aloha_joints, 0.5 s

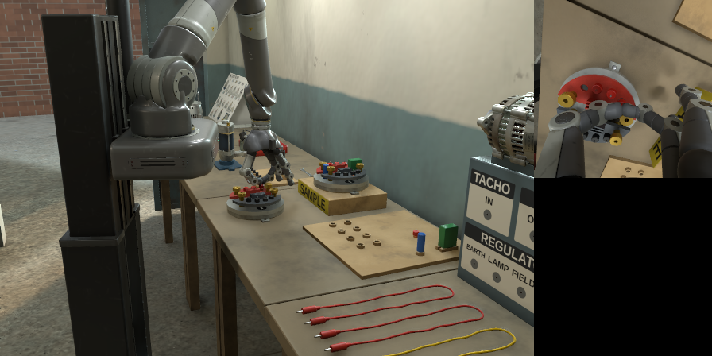R joints -55 42 9 116 -22 27 33, 274 422 871, 0 0 -100, 81 58 0, 0, tips 0 -12 157, 30 95 176, 0 7 159, -30 95 176. Torso joints 844. Base. Camera 256 -1108 1353, 2 96 -29, 100 -3 -1
[-0.967, 0.727, 0.156, 2.022, -0.379, 0.478, 0.576, 0.00, 0.000, -0.012, 0.157, 0.030, 0.095, 0.176, 0.000, 0.007, 0.159, -0.030, 0.095, 0.176, 0.844, 0.000, 0.000, 0.000]

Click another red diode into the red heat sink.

[-0.975, 0.761, 0.145, 2.014, -0.378, 0.449, 0.589, 0.00, 0.000, -0.007, 0.154, 0.030, 0.094, 0.177, 0.000, -0.001, 0.155, -0.030, 0.094, 0.177, 0.844, 0.000, 0.000, 0.000]
